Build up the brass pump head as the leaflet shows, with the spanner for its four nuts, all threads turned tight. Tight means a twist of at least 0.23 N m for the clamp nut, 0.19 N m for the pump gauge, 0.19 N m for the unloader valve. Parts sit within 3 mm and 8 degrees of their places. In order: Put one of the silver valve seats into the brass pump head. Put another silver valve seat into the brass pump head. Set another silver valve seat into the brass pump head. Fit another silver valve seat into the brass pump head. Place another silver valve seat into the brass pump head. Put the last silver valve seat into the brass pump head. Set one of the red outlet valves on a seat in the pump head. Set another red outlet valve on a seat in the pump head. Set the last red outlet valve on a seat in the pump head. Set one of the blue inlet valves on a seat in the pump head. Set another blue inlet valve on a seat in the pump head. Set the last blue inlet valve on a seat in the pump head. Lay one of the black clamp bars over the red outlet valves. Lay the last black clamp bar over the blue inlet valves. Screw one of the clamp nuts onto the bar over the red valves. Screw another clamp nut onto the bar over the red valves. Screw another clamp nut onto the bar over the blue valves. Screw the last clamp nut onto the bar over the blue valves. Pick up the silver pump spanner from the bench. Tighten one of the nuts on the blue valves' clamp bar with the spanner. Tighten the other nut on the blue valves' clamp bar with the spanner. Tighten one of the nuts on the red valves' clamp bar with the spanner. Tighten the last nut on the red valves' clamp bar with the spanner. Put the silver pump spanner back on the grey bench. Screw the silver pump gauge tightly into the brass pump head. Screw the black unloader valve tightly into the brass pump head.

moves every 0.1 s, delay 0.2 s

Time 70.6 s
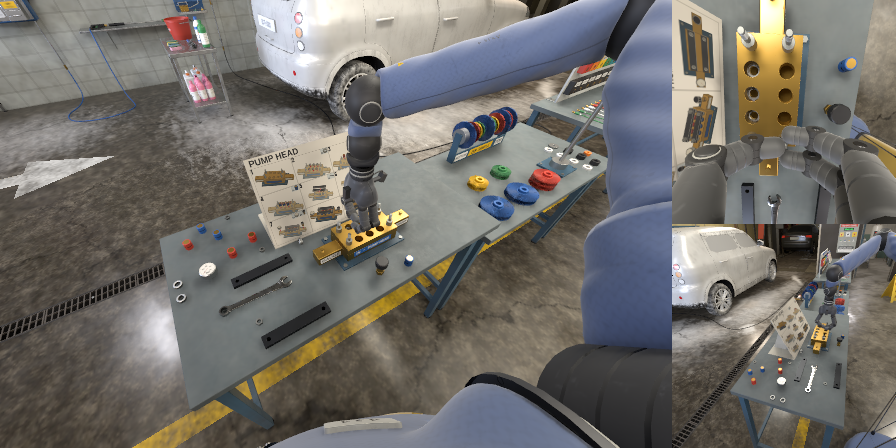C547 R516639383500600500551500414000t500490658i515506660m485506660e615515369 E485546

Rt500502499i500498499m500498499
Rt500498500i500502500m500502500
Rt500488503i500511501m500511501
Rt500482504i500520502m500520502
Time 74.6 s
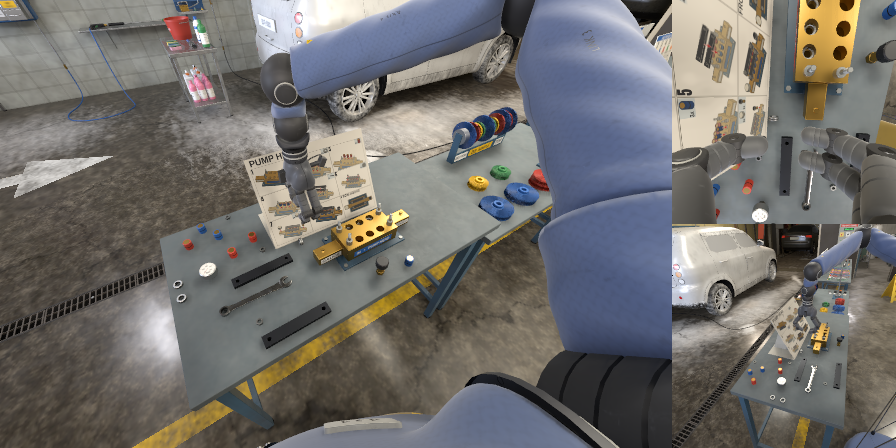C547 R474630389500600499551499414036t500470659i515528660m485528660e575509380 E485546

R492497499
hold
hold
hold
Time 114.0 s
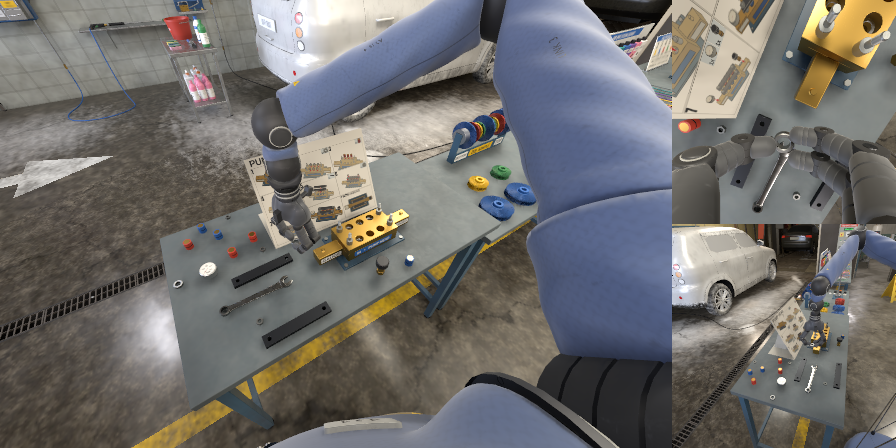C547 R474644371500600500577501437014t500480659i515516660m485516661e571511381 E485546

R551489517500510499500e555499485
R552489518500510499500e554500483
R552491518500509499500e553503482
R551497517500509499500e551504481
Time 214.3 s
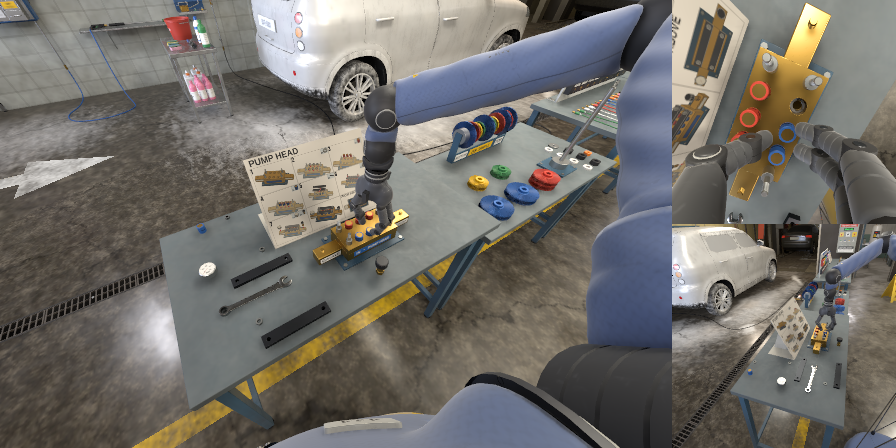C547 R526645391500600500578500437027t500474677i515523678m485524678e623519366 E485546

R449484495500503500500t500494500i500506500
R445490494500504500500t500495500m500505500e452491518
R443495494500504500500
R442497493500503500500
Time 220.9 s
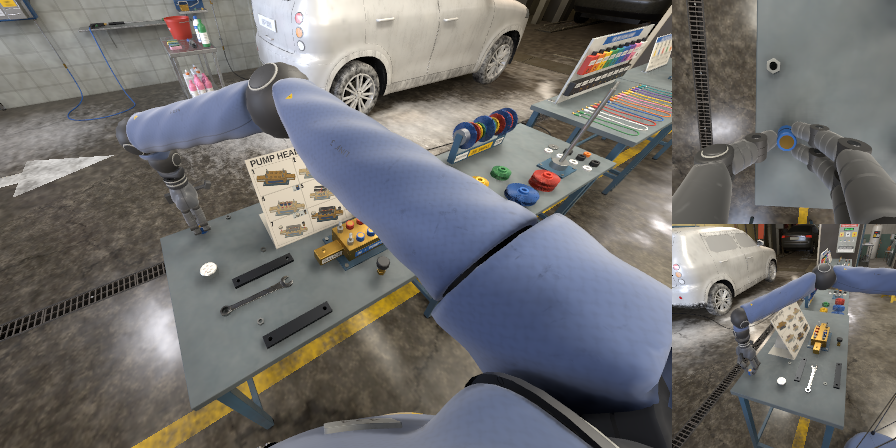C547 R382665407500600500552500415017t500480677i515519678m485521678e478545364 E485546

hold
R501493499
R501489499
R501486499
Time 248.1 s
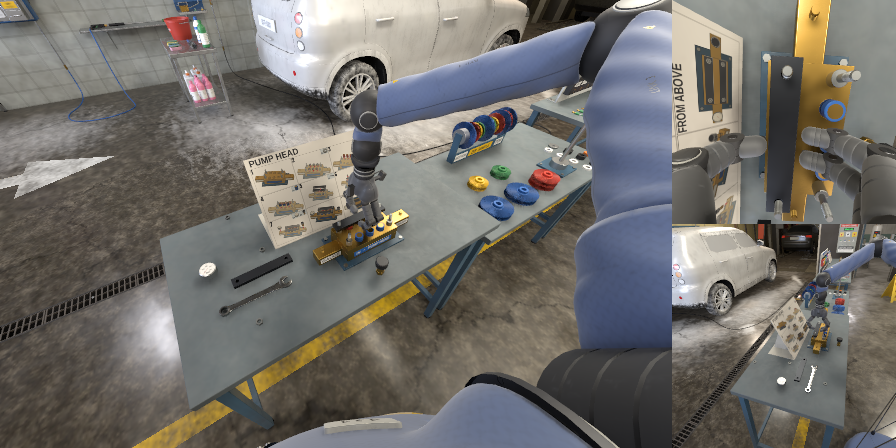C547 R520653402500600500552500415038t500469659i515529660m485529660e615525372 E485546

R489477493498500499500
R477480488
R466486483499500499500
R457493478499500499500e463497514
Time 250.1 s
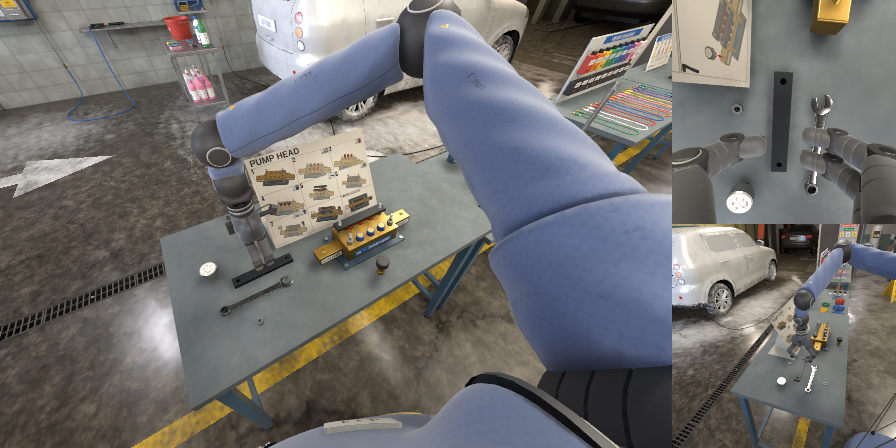C547 R443654364503600497552496415038t500469659i515529660m485529660e540526385 E485546

hold
R500499499
R500499499500499500500
hold
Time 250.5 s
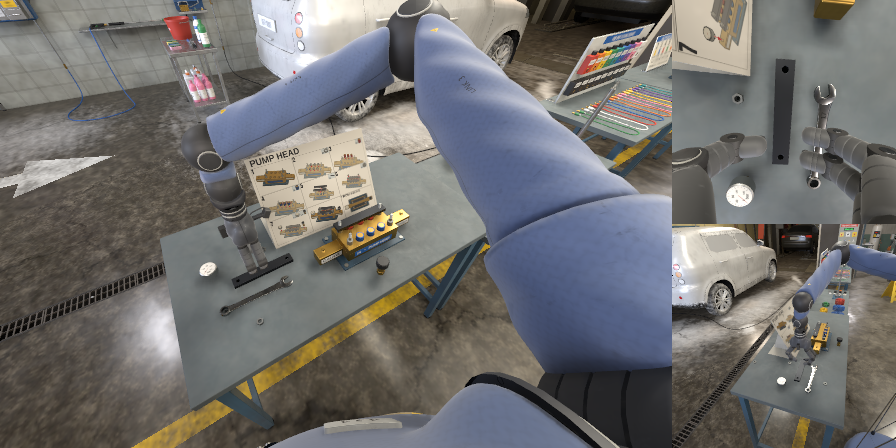C547 R440654362502600497552496415038t500469659i515529660m485529660e536527385 E485546

hold
hold
R501505500
R503512501
R506520503
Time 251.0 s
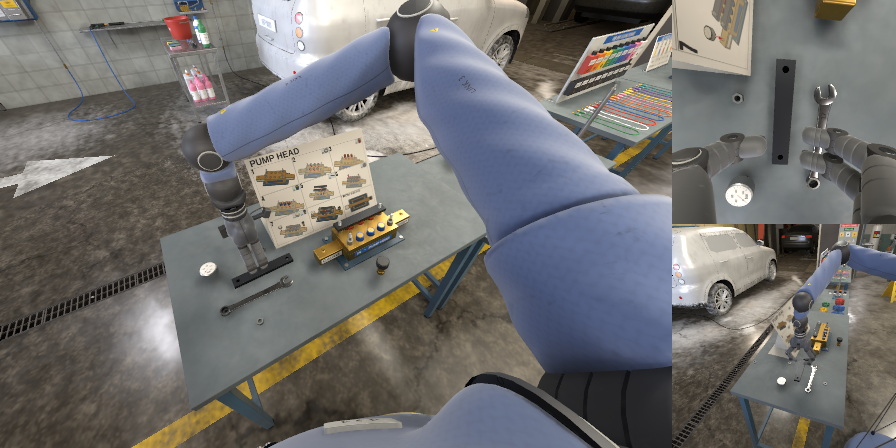C547 R440654362502600497553496415038t500469659i515529660m485529660e536527385 E485546

R507524503
R506526502e502518503
R503524501e502515503
R501520500e500514502
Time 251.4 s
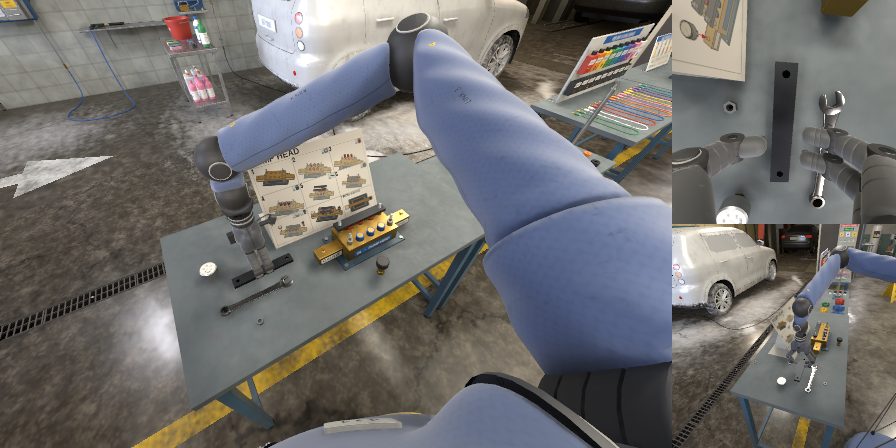C547 R443663364503600496553495415038t500469659i515529660m485529660e537532386 E485546

R501518499500499500500e498513501
R500513499e499511501
R499508499
R499504499
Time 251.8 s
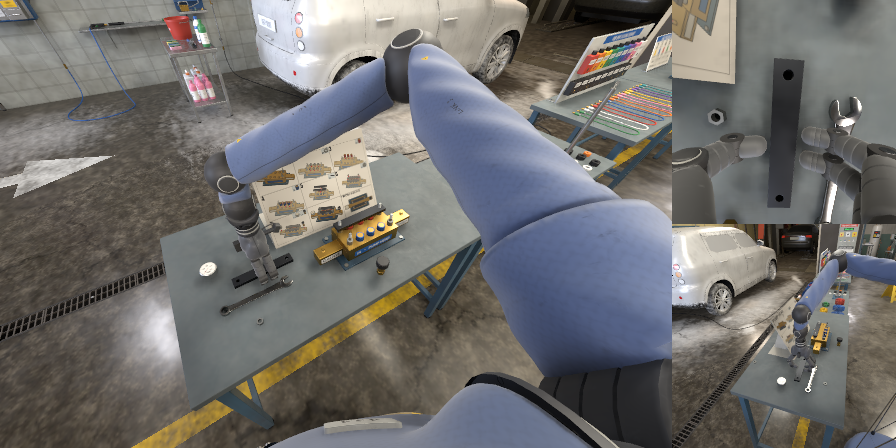C547 R444672365503600496553495416038t500469659i515529660m485529660e536538386 E485546

R500502498
hold
hold
Rt500500502
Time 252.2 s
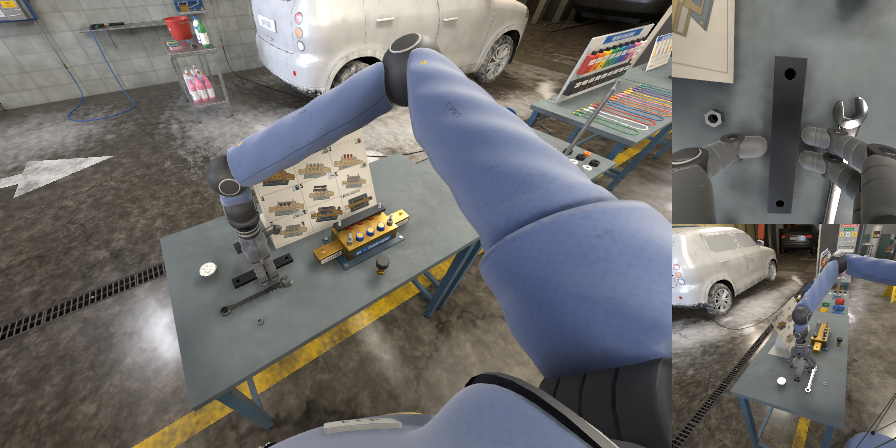C547 R443674365502600497553496416038t500469658i515529660m485529660e536539387 E485546

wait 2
R500501498
R500500498t500503502i500495500m500495500
Rt500504501
Rt500504500i500495500m500495500
Rt500503500i500499500m500495500
Rt500503500m500500499
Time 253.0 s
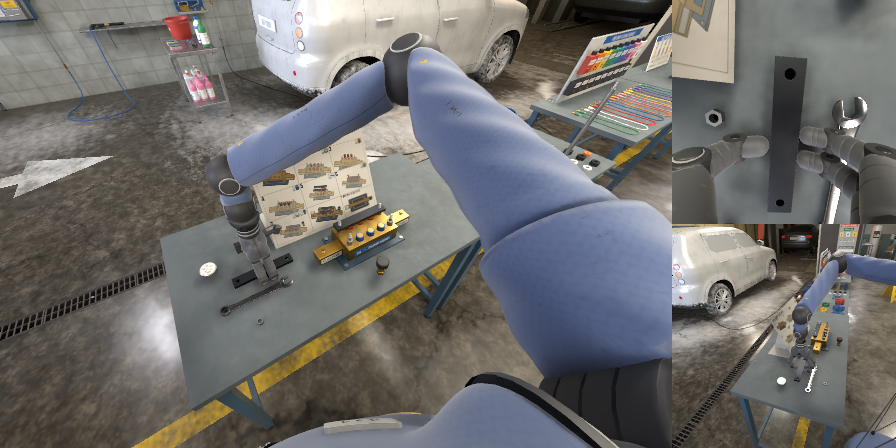C547 R443673365502600497553496416032t500472659i515526660m485526660e536539387 E485546

Rt500500499i500497499m500498499
Rt500505497i500493497m500494497
Rt500509495i500489495m500489495
Rt500511495i500489495m500489495
Rt500512496i500488496m500489496
Rt500512495m500489496
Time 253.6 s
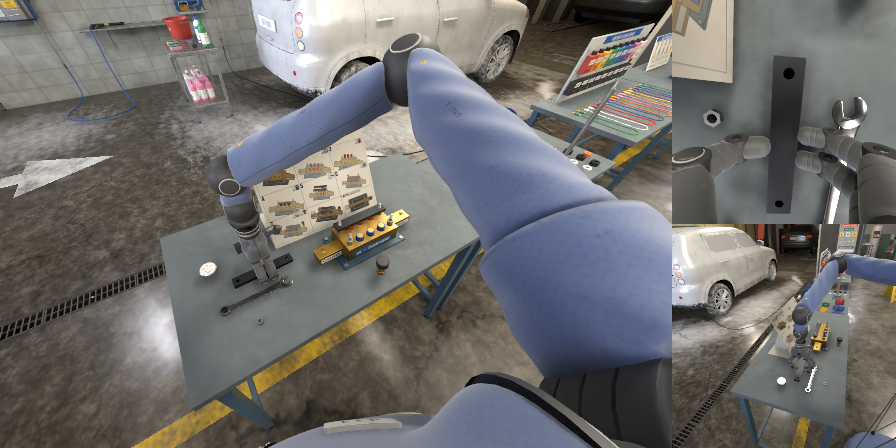C547 R444674365502600496553496416027t500474657i515523659m485523659e536539387 E485546

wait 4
R499499499501501501500
R500498499502501501500
R500498498502500501500
R500496498502499501500
R499492498
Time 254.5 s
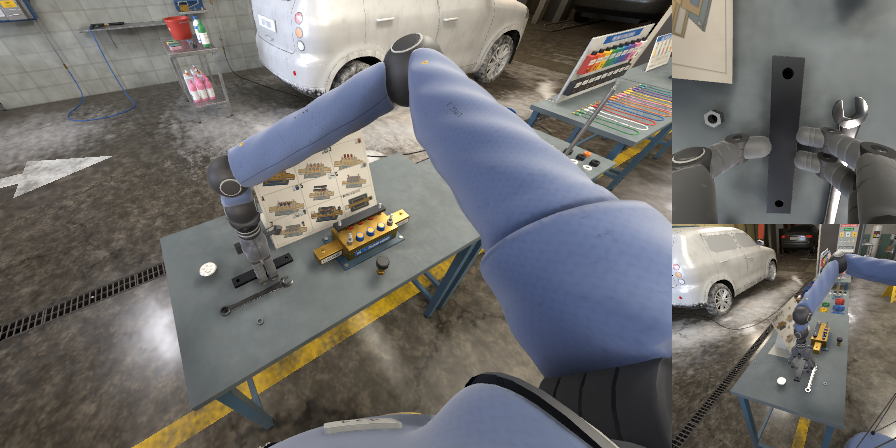C547 R444673365501600498553497415026t500474658i515523660m485523660e537539387 E485546

R499488499501500501500
R499485499
R499483499
R500479499
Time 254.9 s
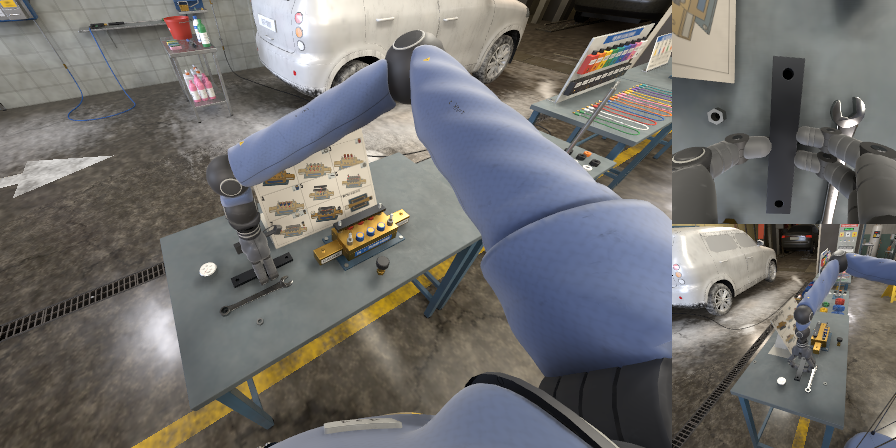C547 R444672364500600499553500415026t500474658i515523660m485523660e538538386 E485546

R501475500
R507469502
R516464504e522476498
R529462508e534472497
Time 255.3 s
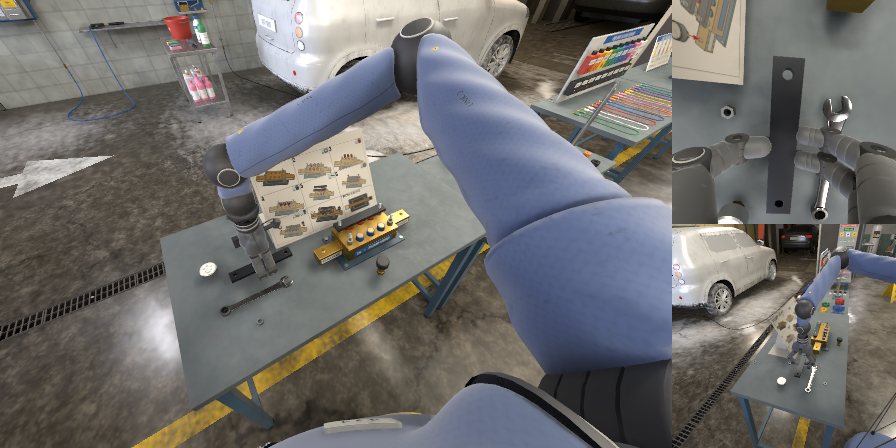C547 R444664364500600500553500415026t500474658i515523660m485523660e540533386 E485546

R540465511e546477497
R548470513e553482496
R551475514e555485494
R552481515e556487492
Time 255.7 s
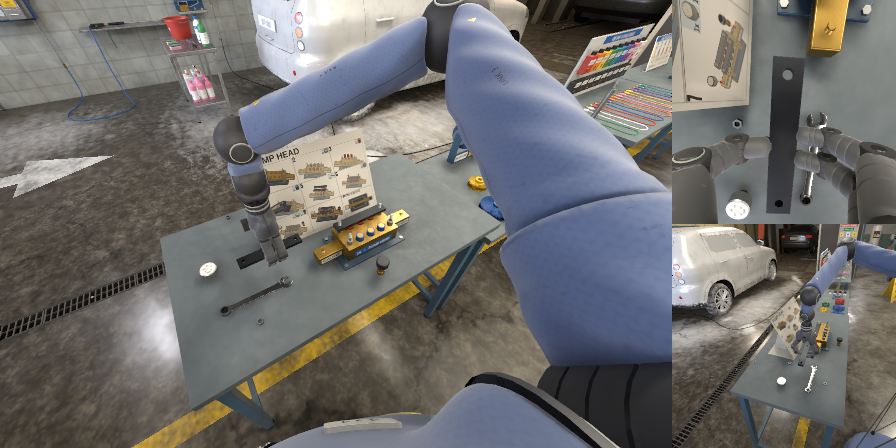C547 R455650368500600500553500415026t500474658i515523660m485523660e554523385 E485546

R553485515e556491490
R554487515500501499500e557495489
R554488515e557497487
R555490515e556498484
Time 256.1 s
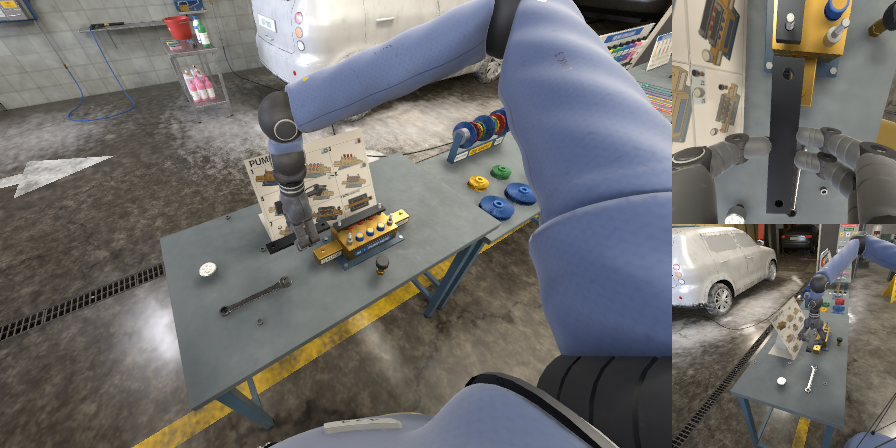C547 R477643374499600500553500415026t500474658i515523660m485523660e577517382 E485546

R555491515e555499482
R554491515e554501480
R553493515e552502479
R550496514e547505479
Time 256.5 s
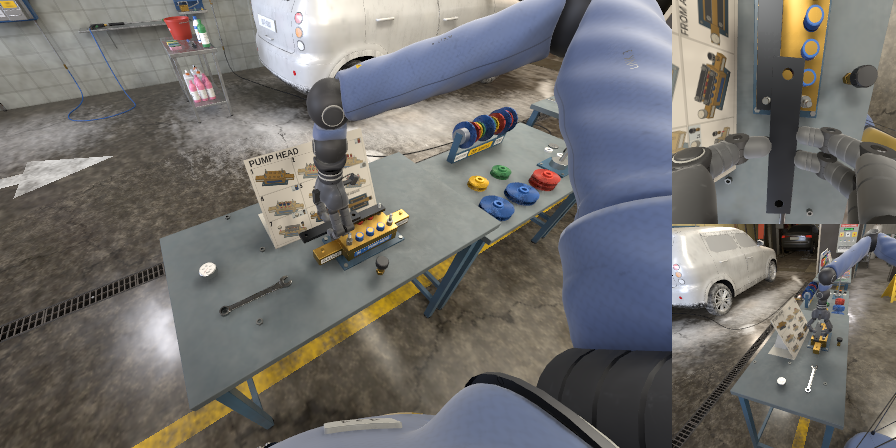C547 R500639381499600500553500415026t500474658i515523660m485523660e601516375 E485546

R546499513e540506481
R536504510e532508485
R525507507e522509490
R513511503e509510497
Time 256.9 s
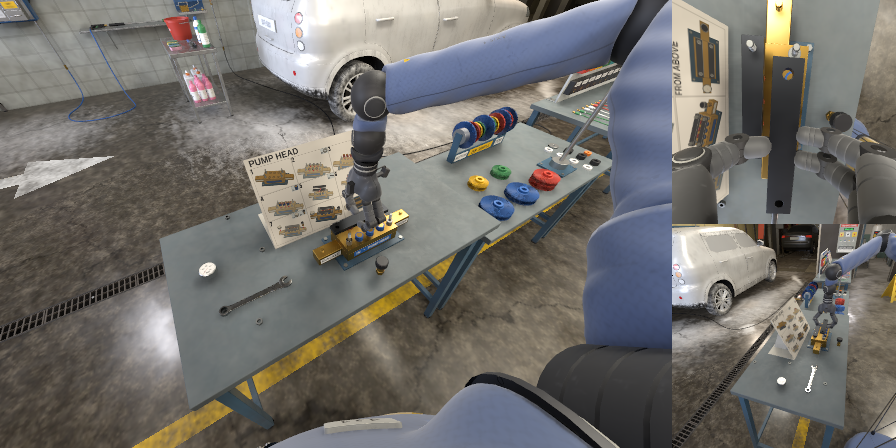C547 R521639387499600499553500415026t500474658i515523660m485523660e620517367 E485546

R504510501e502509501
R499505499e501504501
R499500498
hold
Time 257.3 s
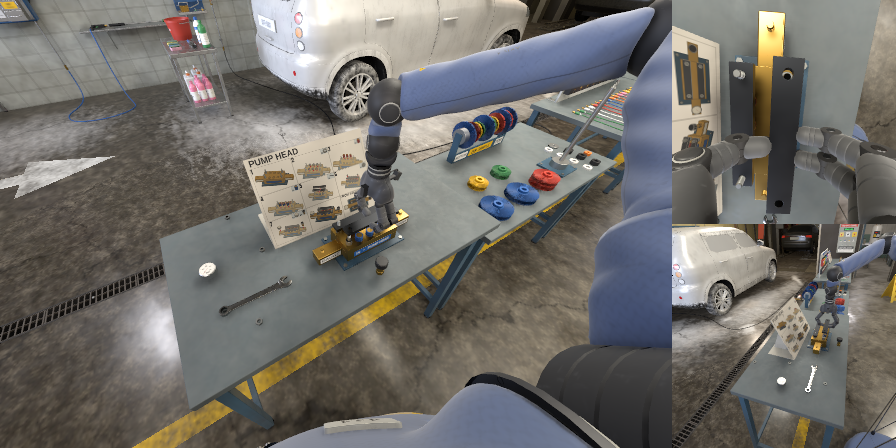C547 R528644390500600499553500415026t500474658i515523660m485523660e625521365 E485546

hold
hold
hold
hold
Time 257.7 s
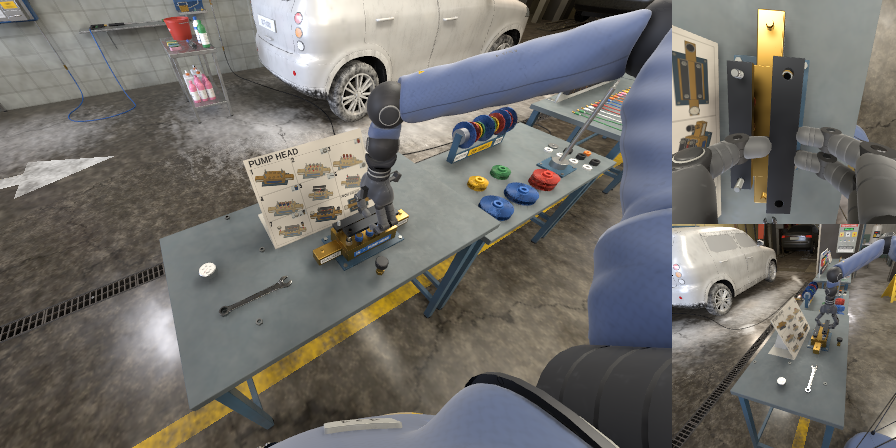C547 R528645390500600500553500415026t500474658i515523660m485523660e625521365 E485546

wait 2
R499498499
R498500499
R498500498i500489494
R498500498
R499499499
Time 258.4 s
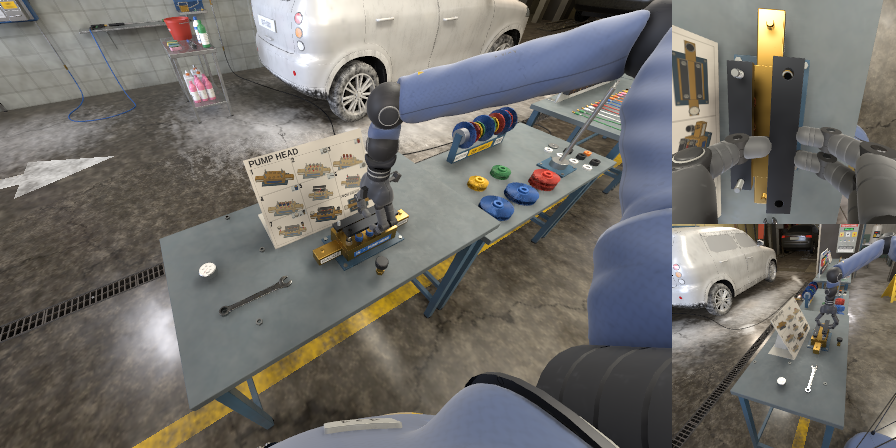C547 R528645390500600500553500415026t500474658i515523660m485523660e625521365 E485546

R499499499
R500499499
R499500499
R499499499
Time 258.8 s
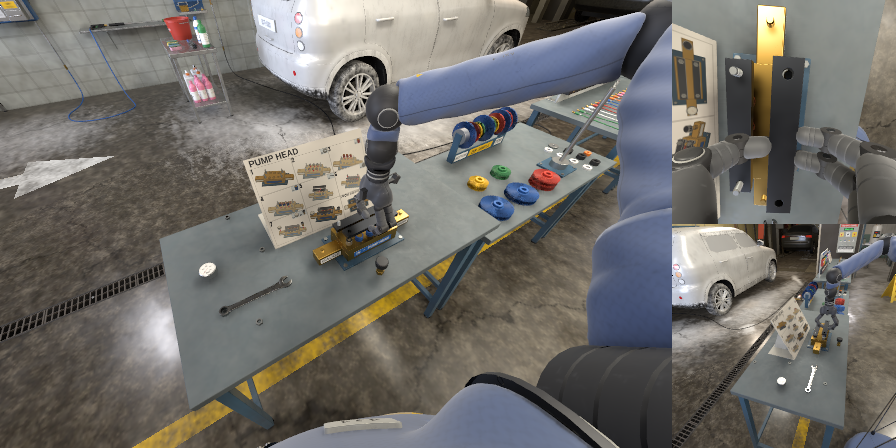C547 R528646390500600500553500415026t500474658i515523660m485523660e625522366 E485546

hold
hold
hold
hold
R499499499
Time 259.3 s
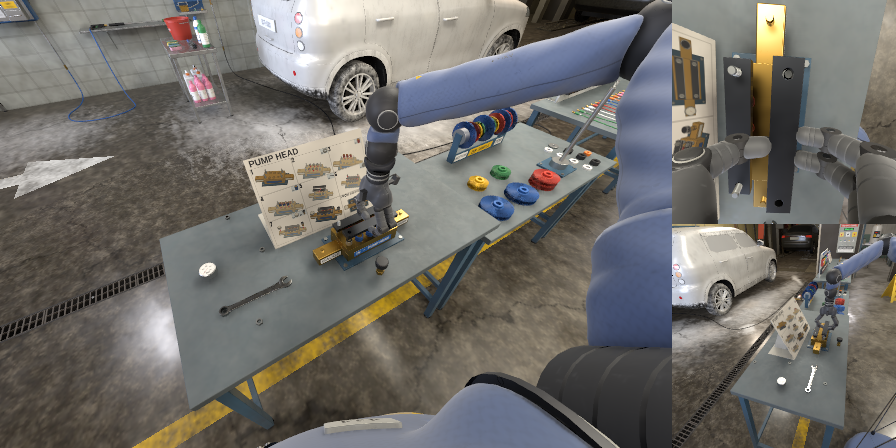C547 R528647390500600500553500415026t500474658i515523660m485523660e625522366 E485546

R500501498
R500502498
R499502498
R499502499
R499502499
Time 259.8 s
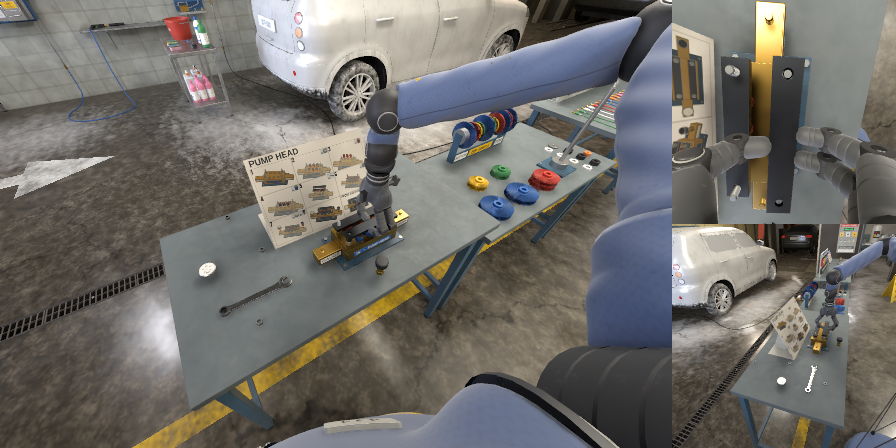C547 R528648390500600500553500415026t500474658i515523660m485523660e625523366 E485546

hold
R499500498t500509496i500491496m500492497
Rt500503499i500497499m500497499
Rt500499500i500501500m500501500
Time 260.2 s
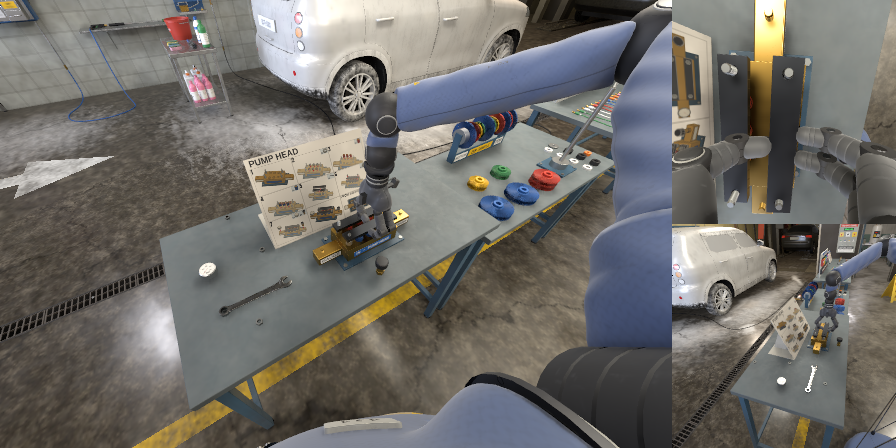C547 R528650390500600500553500415026t500474658i515523660m485523660e624524366 E485546

Rt500498500i500502500m500502500
Rt500497500i500503500m500504500
Rt500496500i500506500m500506500
R500499499t500497500m500505500
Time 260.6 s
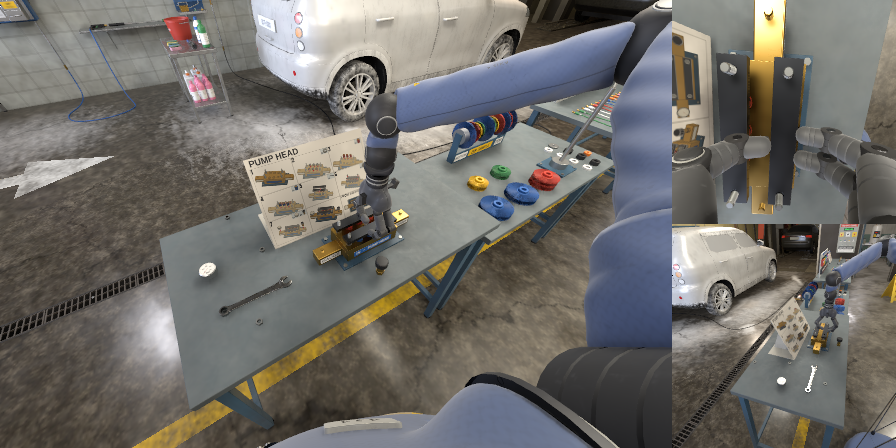C547 R527650390500600500553500415027t500473658i515523660m485523660e624524367 E485546

Ri500504500
hold
hold
hold
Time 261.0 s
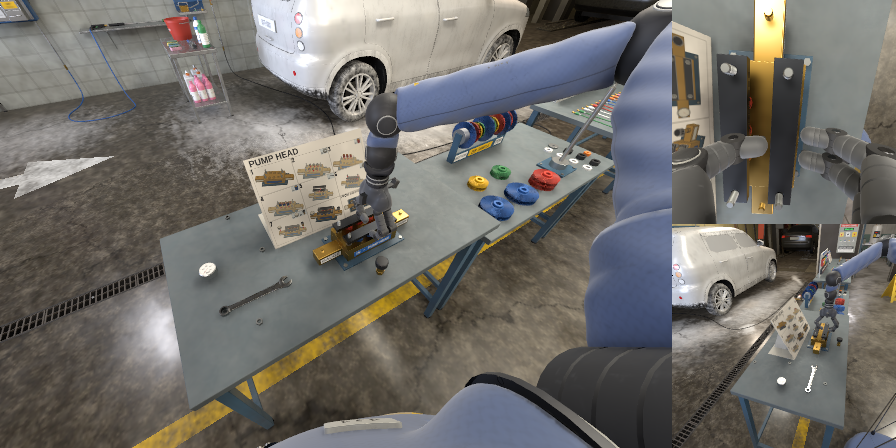C547 R528650390500600500553500415037t500469658i515529660m485529660e625524366 E485546

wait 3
R499491499
R498483499
R493477498
R485475497t500505501i500496500m500496500e492485501
R471475497500499500500t500504499i500498499m500498499
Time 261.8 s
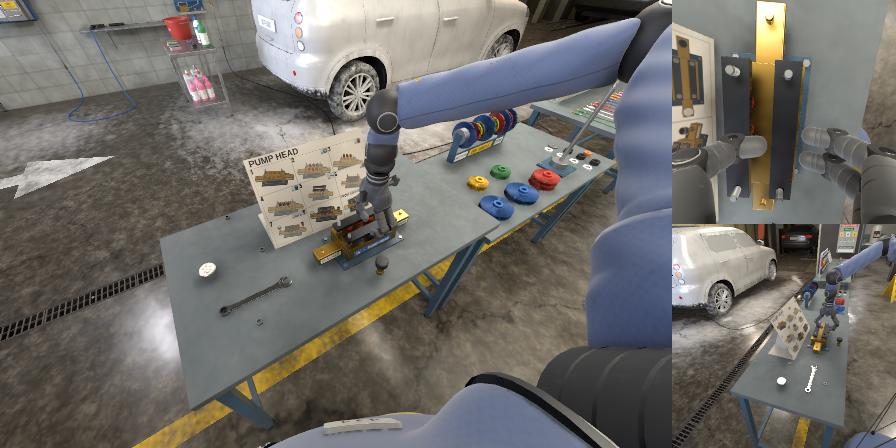C547 R527647390500600500553500415038t500469658i515529660m485529660e625523366 E485546

R458478497500498500500t500507498i500496498m500496498
R449483496500498499500t500500499i500499500m500499500
R444487495500498500500t500503499i500497499m500497499e451490519
R443492494500498500500t500505498i500495498m500495498e449492518
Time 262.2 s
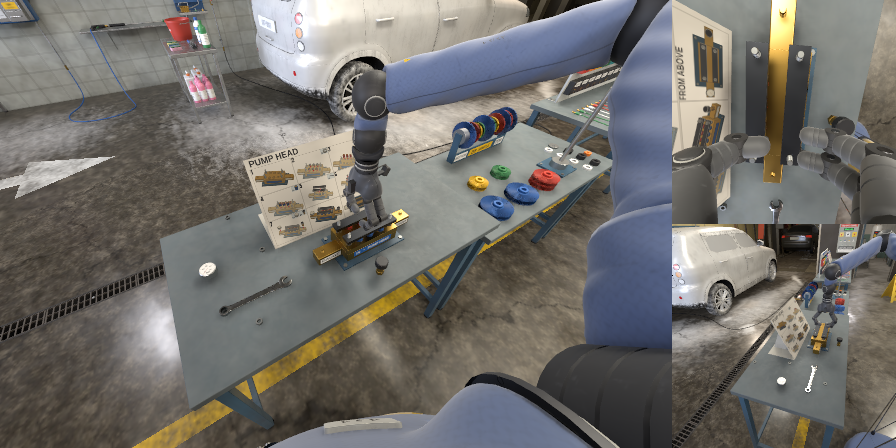C547 R517638389500600500554500416031t500473658i515527659m485527659e616516369 E485546

R443493494500498500500t500499501i500500501m500499500e449494516
R443496494500498500500t500501500i500498500m500498500e449498515
R443497495500498501500t500497502i500501502m500502502e449501513
R443499495500498501500e449504512
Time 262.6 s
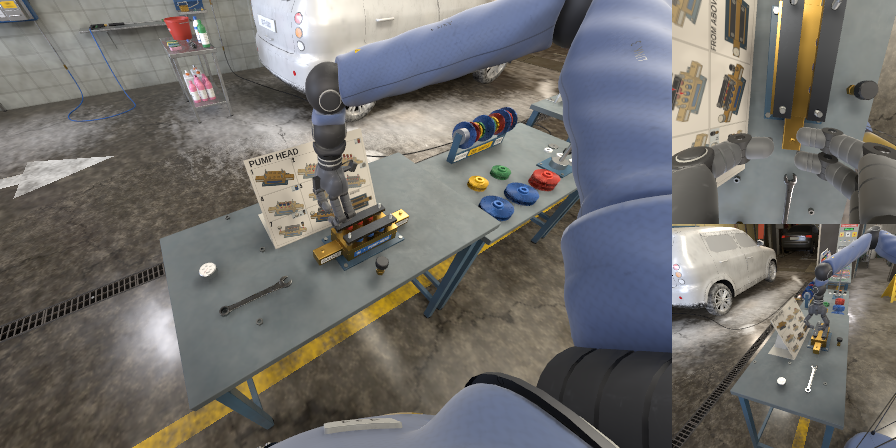C547 R494634387501600500556499417023t500477656i515523658m485523658e594512376 E485546

R443501495501497501500i500501501e448504510
R443504495e447506508
R444508494500498500500e447510507
R445513495500498500500e446512505
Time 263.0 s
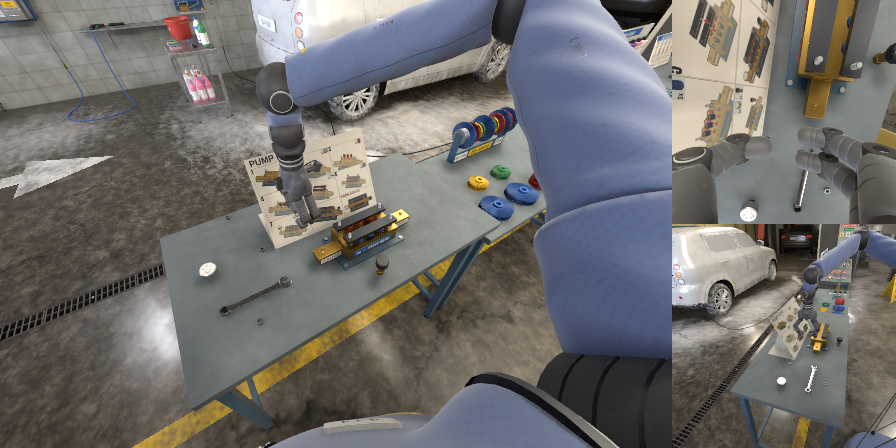C547 R471634386500600500559499419027t500475658i515524660m485524660e572512381 E485546

R447518495501498501500
R453527495501498501500
R462533496
R474536497500499501500
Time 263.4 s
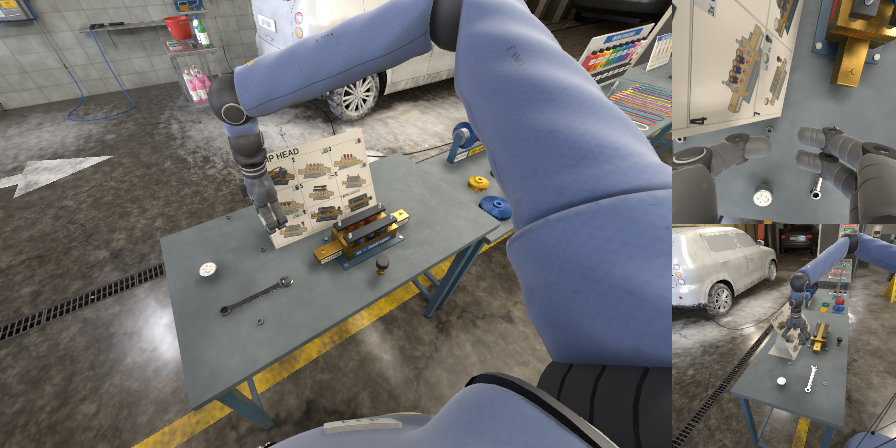C547 R448640384501600500561499421028t500474658i515524660m485525660e549516383 E485546

R485535498
R493527498
R497518498
R499508499
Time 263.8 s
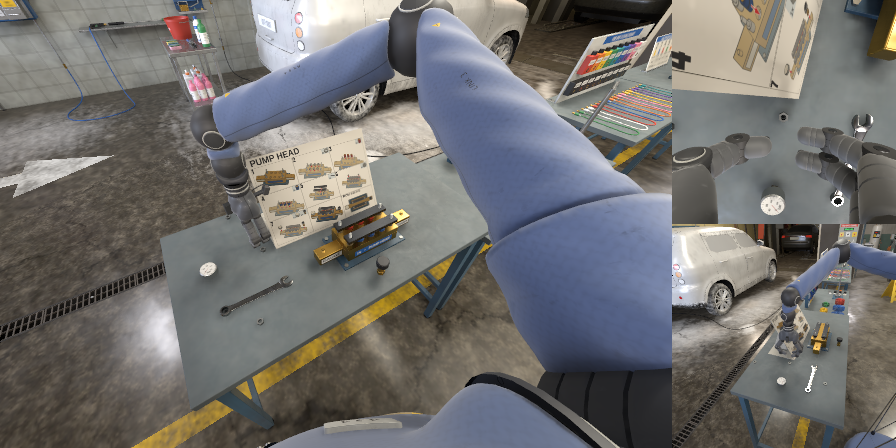C547 R436654383501600499562499422028t500474658i515524660m485525660e536526385 E485546

R500503499501500500500
hold
hold
hold
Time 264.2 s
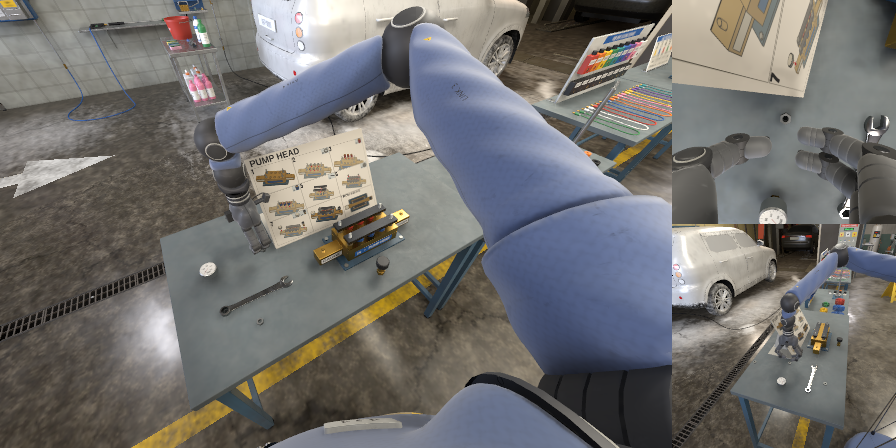C547 R435660383500600500562500422028t500474658i515524660m485525660e535530385 E485546

hold
R503505501e502503501
R506511503500501500500e504508502
R507518504e505514503
R507521504500501500500e504517503
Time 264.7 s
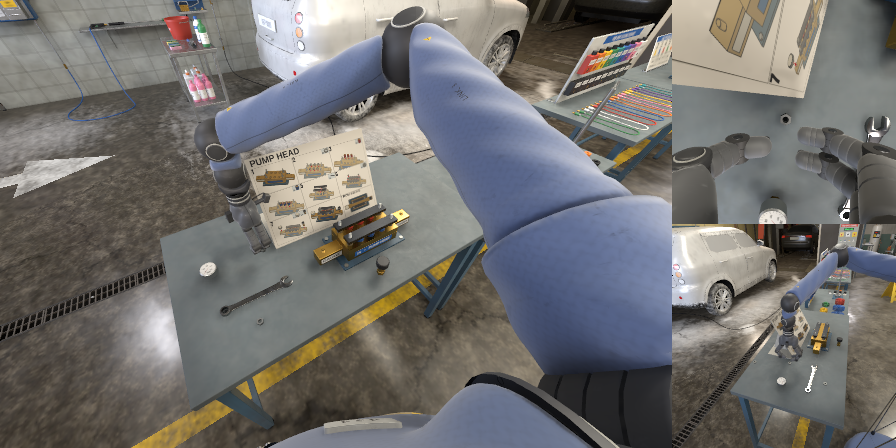C547 R436660383500600500562500422028t500474658i515524660m485525660e535530385 E485546

R505521502e501515502
R502519500e500514502
R500515499e497512501
R499509499
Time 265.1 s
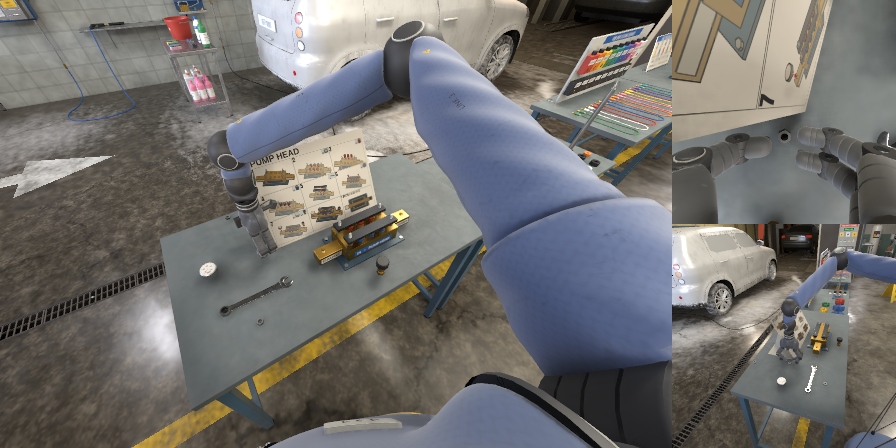C547 R439669385500600500561500421028t500474658i515524660m485525660e536535386 E485546

R499504499
hold
hold
hold
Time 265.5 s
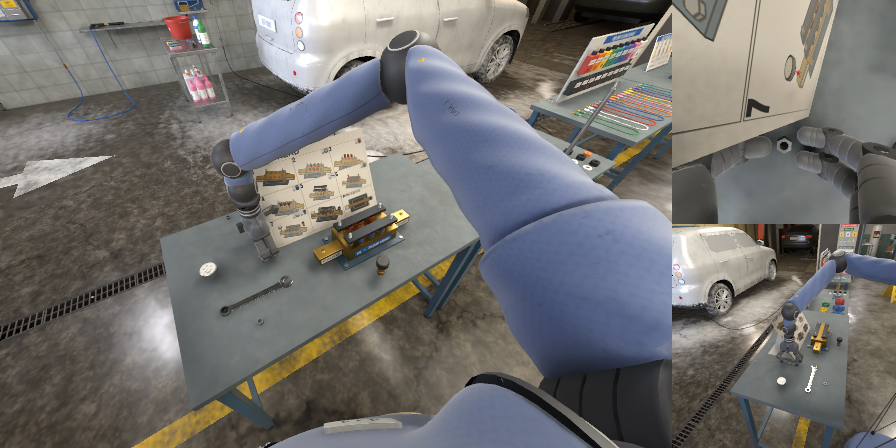C547 R439674385500600500561500421028t500474658i515524660m485524660e535538386 E485546

Rt500499501
hold
Ri500501501m500500501
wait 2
R499499499
R499498499t500504501i500497501m500496501
R499497498t500505500i500495500m500495500
Rm500495500
Rt500504500i500494500m500494500
Rt500503500i500495500m500495500
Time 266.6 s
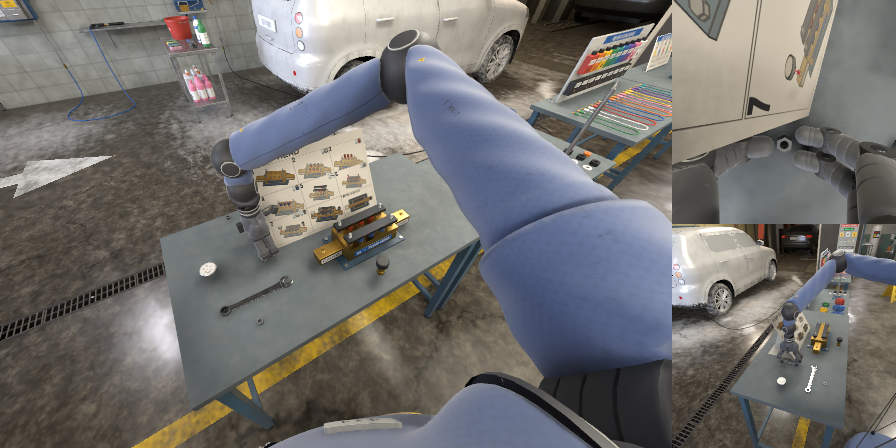C547 R439673385500600500561500421021t500478659i515521660m485521660e535538386 E485546

Rt500503500i500495500m500495500
Rt500503500i500495500m500494500
Rt500504500i500495500m500495500
Rt500504500i500495500m500495500
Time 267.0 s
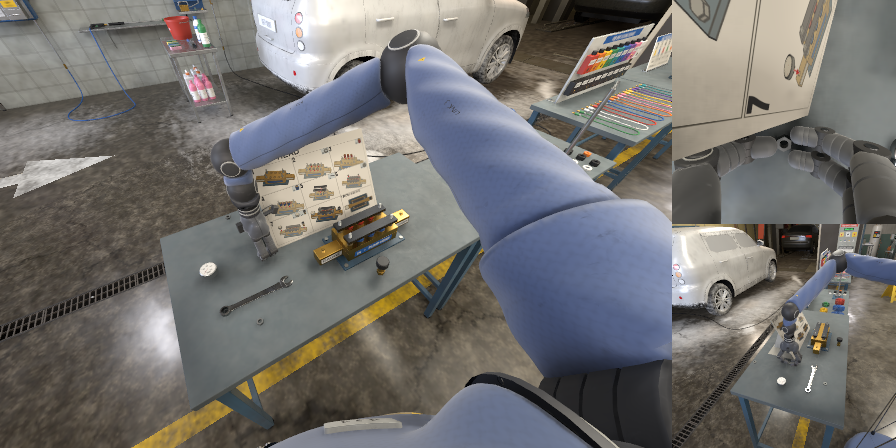C547 R439673385500600500561500421012t500481659i515516660m485515660e535538386 E485546

Rt500505500i500495500m500494500
Rt500500499i500495500
Rt500501499i500499499m500499499
Rt500503497i500498497m500498497
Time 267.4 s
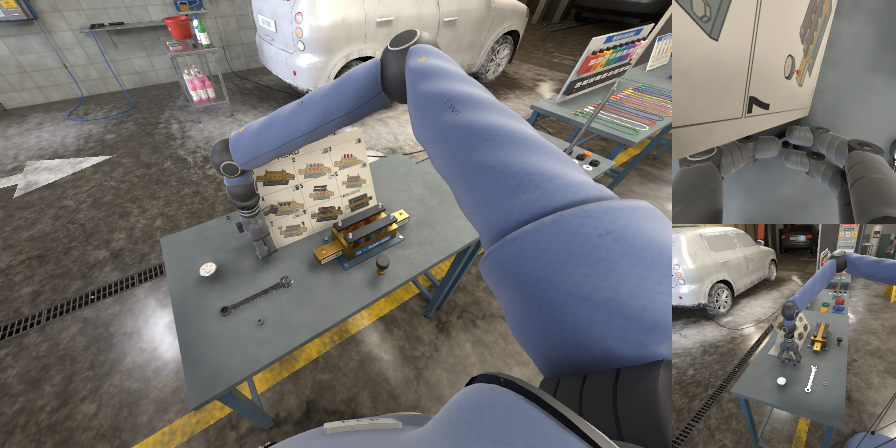C547 R439673385500600500561500421004t500485660i515511661m485510661e535538386 E485546

Rt500506496i500497497m500498497
Rt500505497i500497498
Rt500505498i500496498m500496498
hold
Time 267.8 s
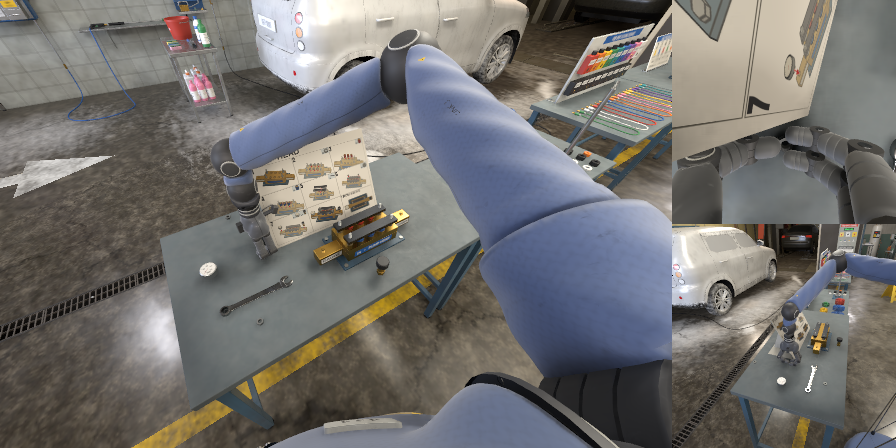C547 R439673385500600500561500421003t500485658i515511660m485510660e535538386 E485546

hold
hold
R500500499
hold
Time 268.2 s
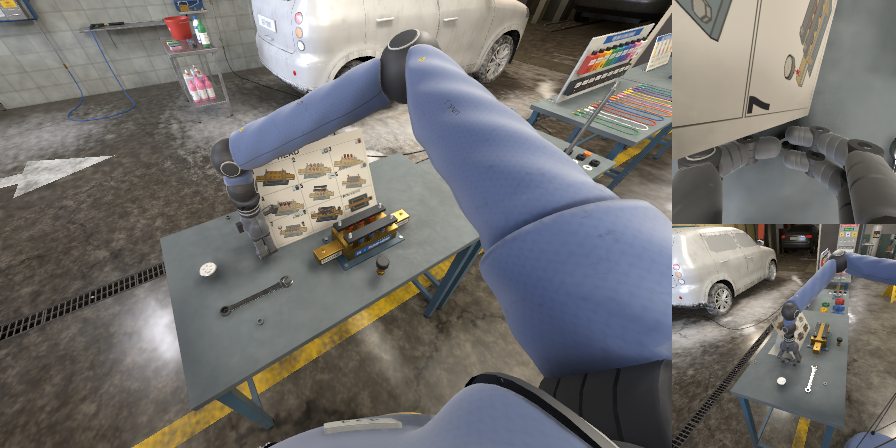C547 R439673385500600500561500421003t500485658i515511660m485510660e535538386 E485546

hold
R500495499
R500491499
R499487499
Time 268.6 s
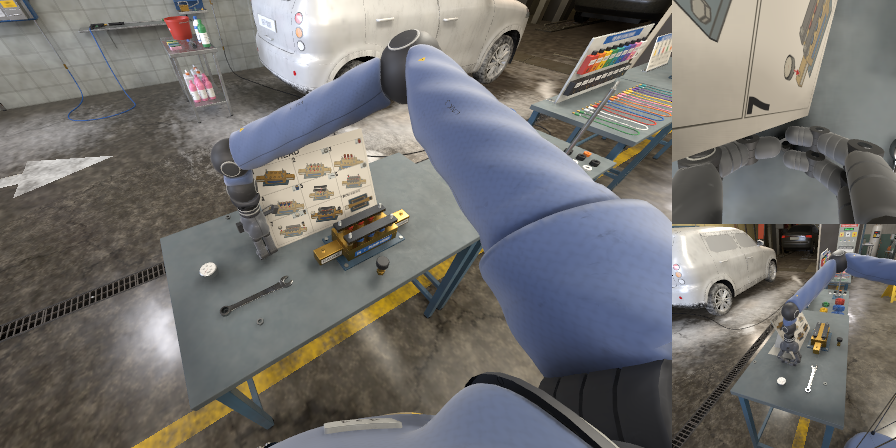C547 R439673385500600500561500421003t500485658i515511660m485510660e535538386 E485546

R499486499
R499484499
R499483499499500499500
R500476499497499498500
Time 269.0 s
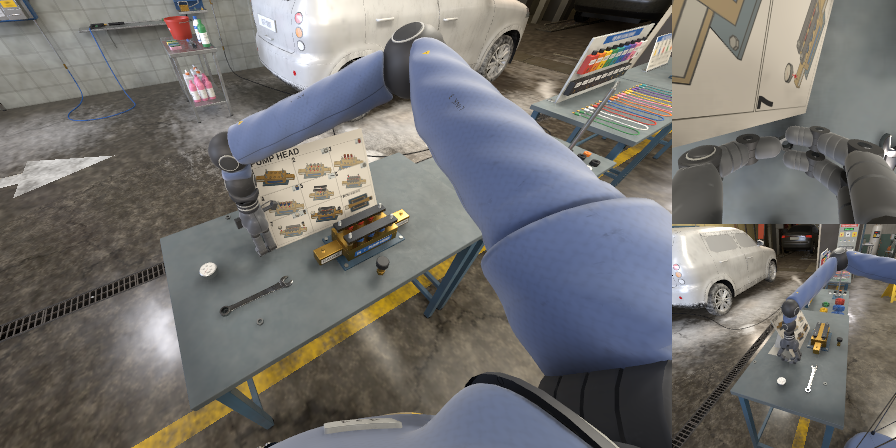C547 R439668385500600500561500421003t500485658i515511660m485510660e536535386 E485546

R503468500496497496500
R508460501496493496500e499473495
R513459501495488496500e502469494
R518463501496484497500
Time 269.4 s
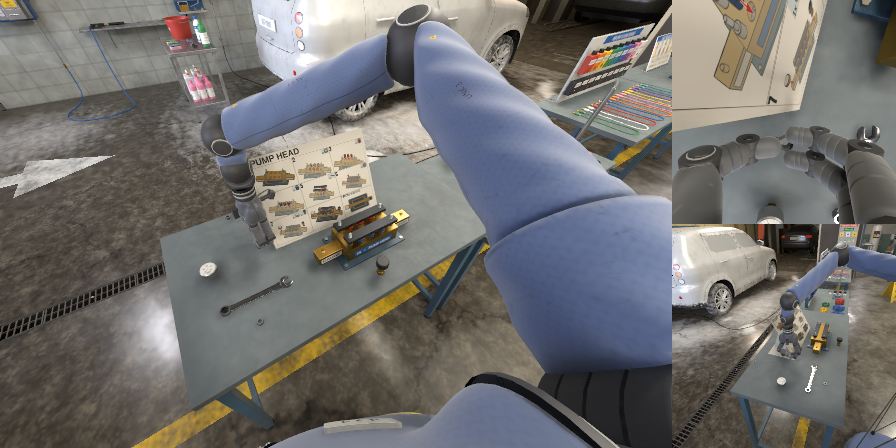C547 R440657385503600496563495423003t500485658i515511660m485510660e537530385 E485546

R521472501497482497500
R523480501498481498500
R522485502499481499500
R522489502500481500500
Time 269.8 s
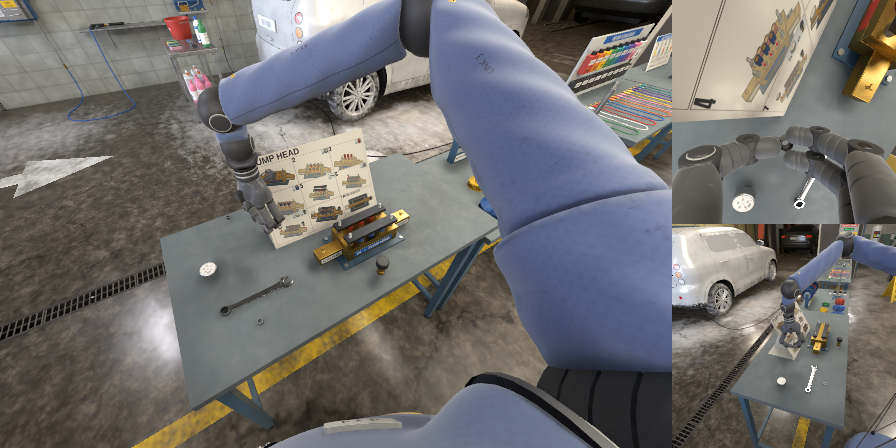C547 R448644386508599493579489440003t500485658i515511660m485510660e540517383 E485546

R522492501500481500500
R522493501500481500500
R522495501500481500500
R522497500500481500500e516489497
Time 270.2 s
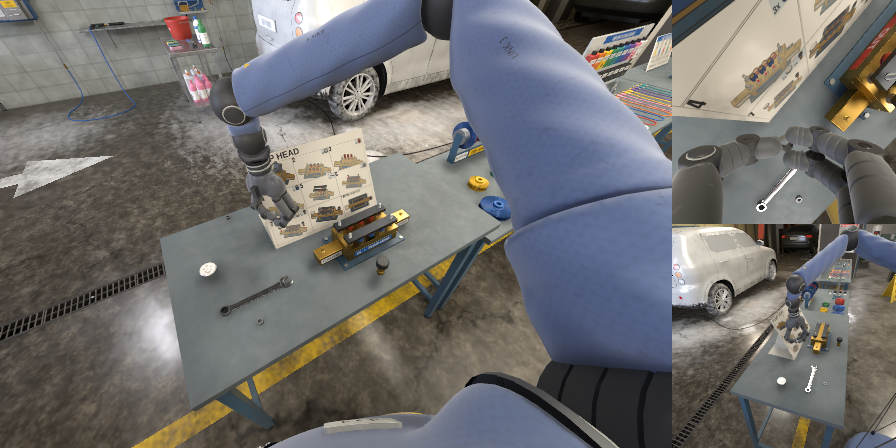C547 R458640387510599495593489464003t500485658i515511660m485510660e547510382 E485546

R522497501501481500500
R522497501501481500500
R522498501501481500500
R522498501501481500500
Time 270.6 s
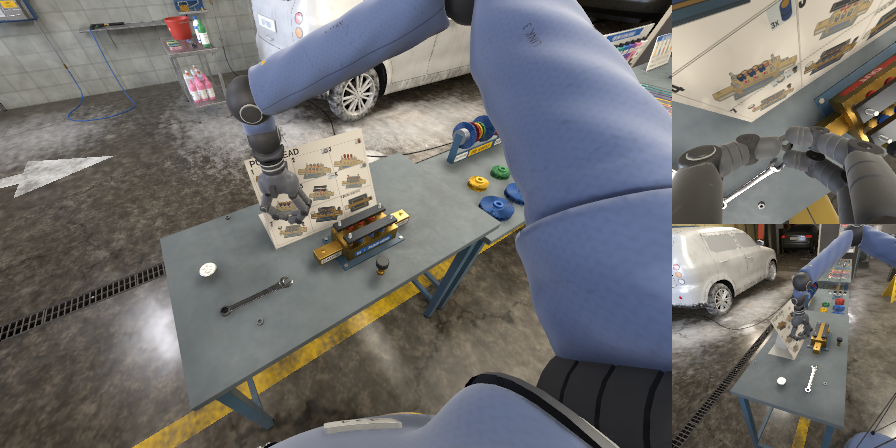C547 R467639388510599498599490491003t500485658i515511660m485510660e554505380 E485546

R522499500501481500500
R522499501501481499500
R522498501501481499500e516492495
R522499501501481499500e517492495
